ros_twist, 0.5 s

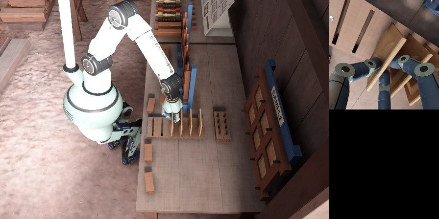R 94 -455 109, 3 -4 -100, 76 -65 5, 13, tips 0 -13 147, 14 8 147, -12 8 147. Base. Camera -452 -1055 1289, 37 45 -81, 77 -63 0

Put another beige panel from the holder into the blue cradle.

twist: {linear: {x: 0.000, y: 0.000, z: 0.000}, angular: {x: 0.00, y: 0.00, z: 0.00}}
gripper: {position: 0.026}
thumb: {thumb_x: 0.000, thumb_y: 0.054, thumb_z: -0.040}
index: {index_x: -0.066, index_y: -0.038, index_z: -0.060}
middle: {middle_x: 0.062, middle_y: -0.036, middle_z: -0.060}
cmd_vel: {linear: {x: 0.000, y: 0.000}, angular: {z: 0.000}}
